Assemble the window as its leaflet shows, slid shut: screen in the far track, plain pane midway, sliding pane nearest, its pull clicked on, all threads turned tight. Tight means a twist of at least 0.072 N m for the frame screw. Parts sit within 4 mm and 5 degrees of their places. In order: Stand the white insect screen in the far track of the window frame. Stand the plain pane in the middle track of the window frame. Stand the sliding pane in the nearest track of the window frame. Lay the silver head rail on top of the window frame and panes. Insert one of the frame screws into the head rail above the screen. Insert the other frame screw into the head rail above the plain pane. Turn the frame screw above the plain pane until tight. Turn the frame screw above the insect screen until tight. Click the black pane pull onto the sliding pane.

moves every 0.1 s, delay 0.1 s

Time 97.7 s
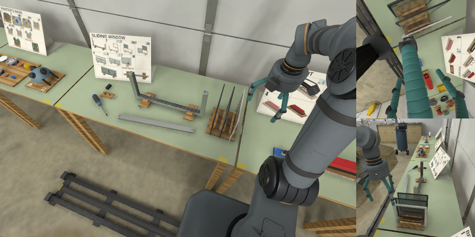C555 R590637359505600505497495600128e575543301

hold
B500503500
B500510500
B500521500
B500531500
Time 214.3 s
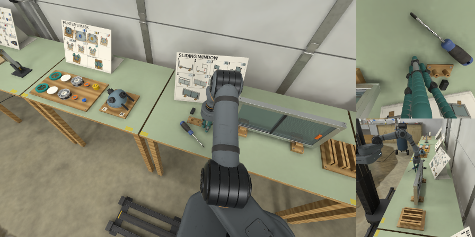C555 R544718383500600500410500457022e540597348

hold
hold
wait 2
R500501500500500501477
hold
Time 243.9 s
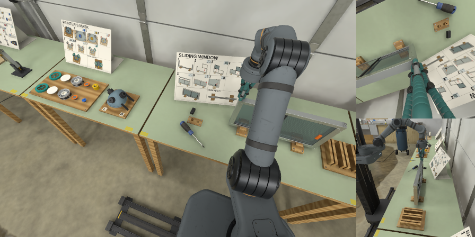C555 R579660392500600500400500496007e565566337

hold
hold
hold
R500500499499475500510
R500500499499450499506
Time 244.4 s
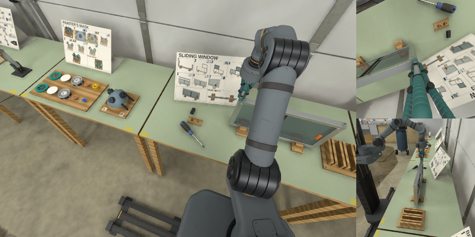C555 R579660392500600500400500497007e565566337

R500500499500441499500
R500499500500441500500
R500500500500442500500
R500500501500442500500
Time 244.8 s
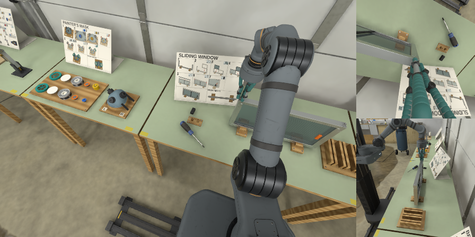C555 R579659391500600500435500424014e566565338

R500500500499442500500
R500500500499442500500
R500500500500442500500
R500500500500442500500
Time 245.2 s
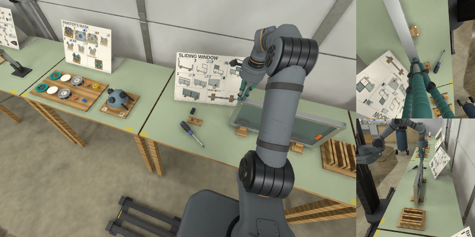C555 R579659391500600500518499402014e569565337

R500500500500442500500
R500500500500442500500
R500500500499443500500
R500500500499443500500
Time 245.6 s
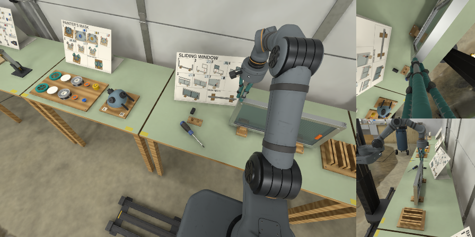C555 R579659391500600500588500452014e571564336

R500500500499442500500
R500500500500442500500
R500500500500442500500
R500500500499442500500
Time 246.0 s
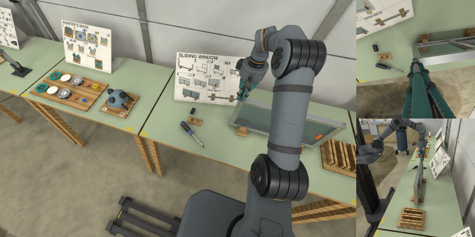C555 R579659391500600500593500538014e572565336

R500500500499442500500
R500500500500442500500
R500500500500442500500
R500500500500442500500
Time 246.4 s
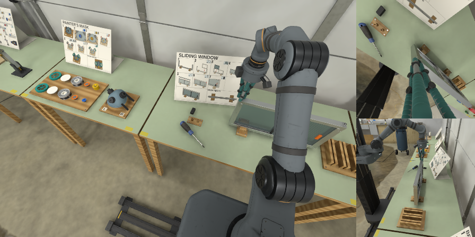C555 R579659391500600500529500596014e574566336

R500500500500442500500
R500500500500451500486
R500500500500492500500
R500501500500535500500
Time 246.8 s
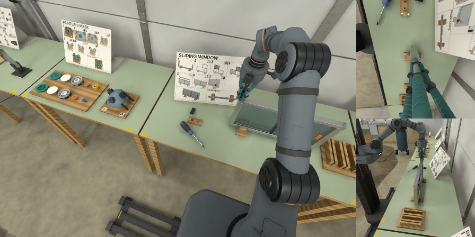C555 R578659391499600500448500585014e575567335

R500501500500555500500
R499501499500559500500
R499501499500559501500
R499501499500558501500
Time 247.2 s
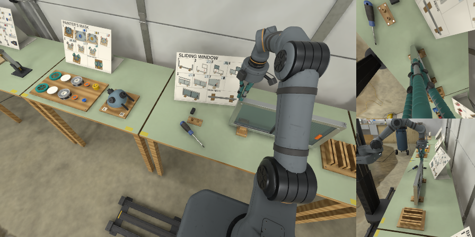C555 R579659392500600500514500599008e574566336

R499501499500558501500
R499501499499558501500
R499501499499558501500
R499500499500558501500
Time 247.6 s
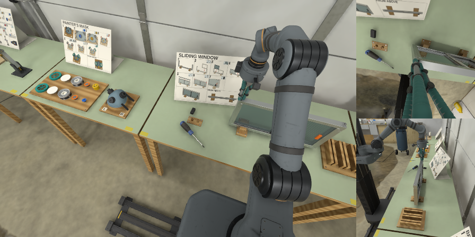C555 R579659392500600500586500551007e573565336

R499500499500558500500
R499500499500558500500
R500500499500558501500
R500500499500558501500
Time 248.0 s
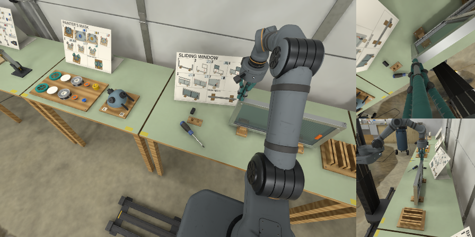C555 R579659392500600500589500455007e571565337

R499500499500558500500
R499500499500558500500
R499500499500558500500
R500500499500558500500
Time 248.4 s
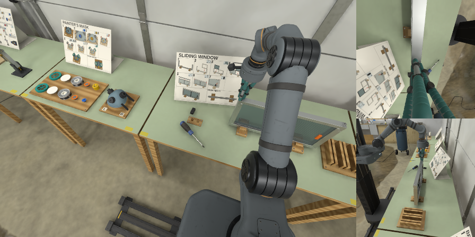C555 R579660392500600500521500402007e568565337

R500500499500558501500
R500500499501558500500
R500500499500558500500
R500500499500558500500
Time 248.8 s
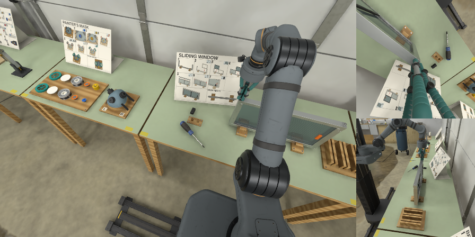C555 R579660392500600500446500416007e567565337

R500500499500558500500
R500500499500554500500
R500500499500533500500
R500500499500511500500
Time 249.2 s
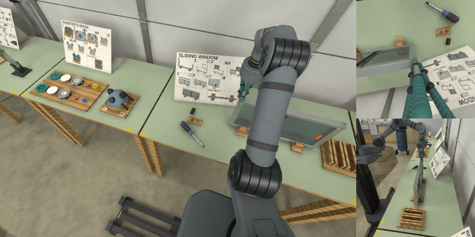C555 R579660392500600500400500492007e564566338

hold
hold
R500500499500475500510
R500500499500450500506
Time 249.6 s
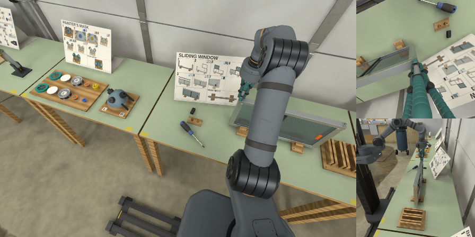C555 R579660392500600500400500496007e564566338

R500499500500441500500
R500500500499441500500
R500500500499442500500
R500500501500442500500
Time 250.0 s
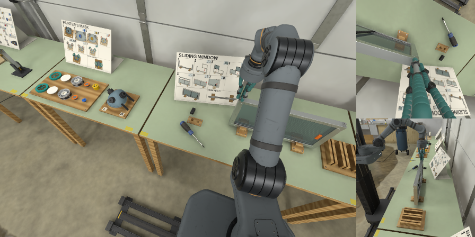C555 R578659391500600500435500424014e566565338

R500500500500442500500
R500500500500443500500
R500500500500443500500
R500500500500442500500
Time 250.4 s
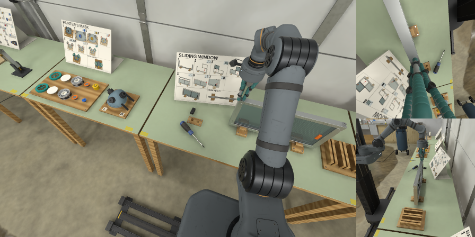C555 R578660392500600500528500404014e569565337

R500500500500442500500
R500500500500442500500
R500500500499442500500
R500500500499442500500
